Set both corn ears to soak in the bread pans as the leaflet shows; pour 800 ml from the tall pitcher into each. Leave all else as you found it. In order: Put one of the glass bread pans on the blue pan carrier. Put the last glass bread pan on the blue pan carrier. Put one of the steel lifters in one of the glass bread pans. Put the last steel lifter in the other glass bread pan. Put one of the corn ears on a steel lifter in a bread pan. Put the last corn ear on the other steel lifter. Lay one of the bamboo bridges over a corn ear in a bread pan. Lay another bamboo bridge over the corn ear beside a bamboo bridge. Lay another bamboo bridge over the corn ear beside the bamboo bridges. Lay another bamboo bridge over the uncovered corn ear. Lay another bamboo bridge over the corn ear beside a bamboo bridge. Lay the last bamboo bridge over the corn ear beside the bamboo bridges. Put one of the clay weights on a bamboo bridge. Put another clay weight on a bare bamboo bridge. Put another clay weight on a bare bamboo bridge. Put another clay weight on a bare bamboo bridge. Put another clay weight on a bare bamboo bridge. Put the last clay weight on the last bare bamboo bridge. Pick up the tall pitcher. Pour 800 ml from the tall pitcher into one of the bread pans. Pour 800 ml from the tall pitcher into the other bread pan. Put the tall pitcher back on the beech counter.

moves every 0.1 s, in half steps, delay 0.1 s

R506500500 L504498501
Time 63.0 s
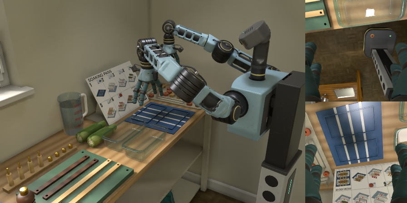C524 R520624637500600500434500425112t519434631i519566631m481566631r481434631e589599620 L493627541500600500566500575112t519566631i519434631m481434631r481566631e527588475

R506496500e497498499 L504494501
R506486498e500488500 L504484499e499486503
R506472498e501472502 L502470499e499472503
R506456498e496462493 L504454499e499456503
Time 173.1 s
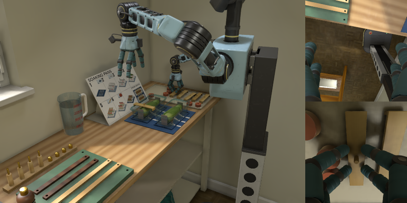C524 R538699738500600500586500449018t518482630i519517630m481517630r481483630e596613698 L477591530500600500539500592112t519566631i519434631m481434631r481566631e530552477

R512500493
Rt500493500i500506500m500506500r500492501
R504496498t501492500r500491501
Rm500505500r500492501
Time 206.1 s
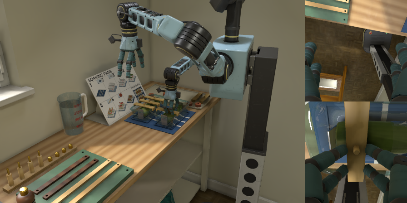C524 R523685625500600500548500587021t518482630i519519631m481518631r481481630e569620685 L476591530500600500539500592112t519566631i519434631m481434631r481566631e530552477

hold
hold
hold
hold
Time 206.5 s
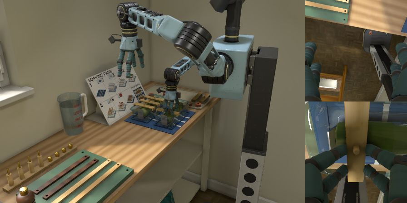C524 R523685625500600500548500588021t518482630i519519631m481518631r481481630e569620685 L476591530500600500539500592112t519566631i519434631m481434631r481566631e530552477

hold
Rt500516494i500473487m500472486r500527488
Rt500505498i500492497m500491497r500508497
Rt500499500i500501500m500501500r500499500
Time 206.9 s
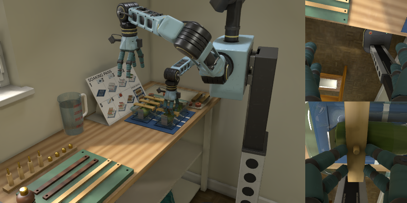C524 R523685625500600500548500588022t518481630i519519631m481518631r481480630e569620685 L476591530500600500539500592112t519566631i519434631m481434631r481566631e530552477

Rt500497500i500503500m500503500r500497500
Rt500495500i500505500m500506500r500495500
Rt500494500i500506500m500508500r500494500
Rt500495501m500506500
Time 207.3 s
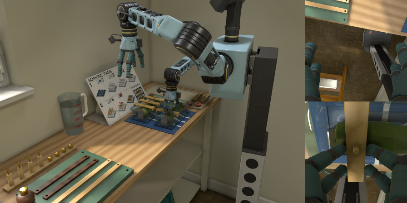C524 R523685625500600500548500588030t518477630i519523631m481523631r481476631e569620685 L476591530500600500539500592112t519566631i519434631m481434631r481566631e530552477

Rm500503500r500498500
R502494501
R502474501
R506456506500504500500
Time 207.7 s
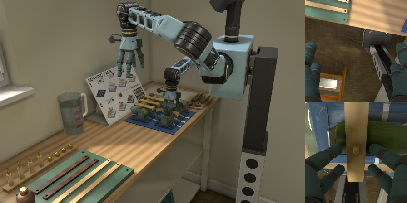C524 R523685625500600500548500588038t518473631i519527631m481527631r481473631e569620685 L476591530500600500539500592112t519566631i519434631m481434631r481566631e530552477

R515448524500512500500
R528452546500522500500
R540468568500534500500
R549484583498542499500e580470549
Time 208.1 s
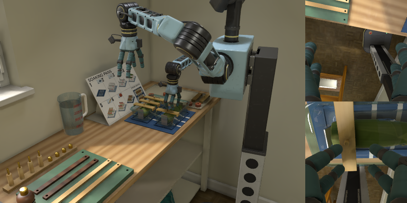C524 R525677630499600500555500584038t518473631i519527631m481527631r481473631e572617689 L476591530500600500539500592112t519566631i519434631m481434631r481566631e530552477

R555496592499546497500
R556498595501548498500
R556500595501548498500
R556500595501548498500
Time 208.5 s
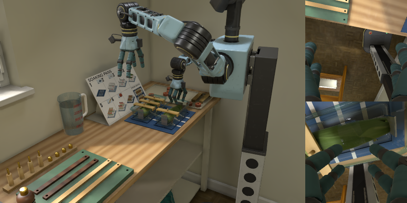C524 R534676645500600500575500566038t518473631i519527631m481527631r481473631e587612697 L477591530500600500539500592112t519566631i519434631m481434631r481566631e530552477

R555500596501548498500
R555500596500548500500
R555500596500548500500
R556498595500548500500
